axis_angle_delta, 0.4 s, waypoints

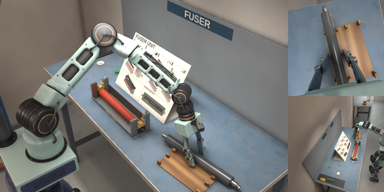R 521 -288 34, 4 -34 -94, -99 -14 0, 55. Base. Camera -149 -879 1013, 46 65 -61, 81 -59 -2

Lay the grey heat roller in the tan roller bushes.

position: 0.1 -0.1 0.0; rotation: -0.32 -0.95 0.07 0.1; gripper: 3.0
base: 0.0 0.0 0.0
